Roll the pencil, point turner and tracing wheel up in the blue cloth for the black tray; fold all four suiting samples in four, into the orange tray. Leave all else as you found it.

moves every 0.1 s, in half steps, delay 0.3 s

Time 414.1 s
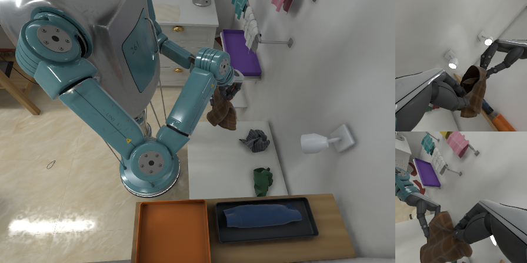C560 R537637364500600500583500555000t515538625i518551626m504548625e481619295 L530660373482505402402507518000t515461626i521447626m504447626e456651463

Lt501485495i499511496m500503497
Lt502478492i498515494m501505496
Lt502478492
hold
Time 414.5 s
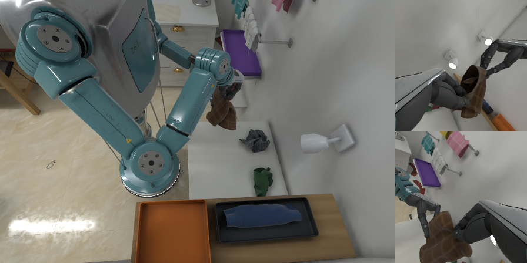C560 R537637364500600500583500555000t515538625i518551626m504548625e481619295 L530660373482505402402507518000t515461626i521449626m504450626e456651463

hold
hold
hold
hold
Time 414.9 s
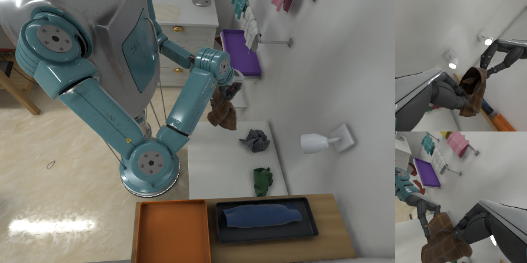C560 R537637364500600500583500555000t515538625i518551626m504548625e481619295 L530660373482505402402507518000t514460625i520449626m505450625e456651463

hold
hold
hold
hold
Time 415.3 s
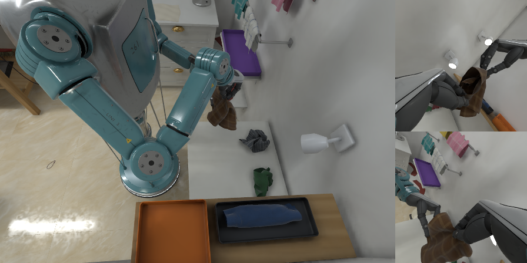C560 R537637364500600500583500555000t515538625i518551626m504548625e481619295 L530660373482505402402507518000t514460625i520449626m505450625e456651463

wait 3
Rt501514495i502492497m500500499
Rt500499499i502506500m500512501
Rt500487499i502518500m500523501
Rt499483500i501520500m500519500
Ri501516500m500513500
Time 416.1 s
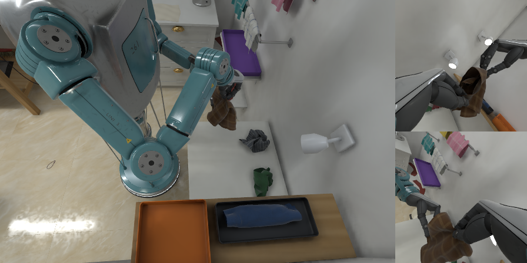C560 R537637364500600500583500555000t516538624i520552626m504551625e481619295 L530660373482505402402507518000t514460625i520449626m505450625e456651463

Ri500507500
Rt500498500
hold
hold
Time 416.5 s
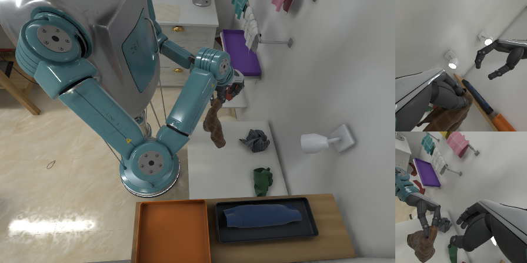C560 R537637364500600500583500555034t515523624i521571626m504571625e481619295 L530660373482505402402507518000t514460625i520449626m505450625e456651463

hold
hold
hold
hold
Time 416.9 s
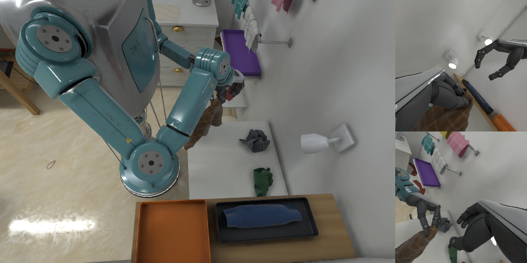C560 R537637364500600500583500555034t515522624i521572626m504571625e481619295 L530660373482505402402507518000t514460625i520449626m505450625e456651463

hold
hold
R500498500
R498488486500508500500
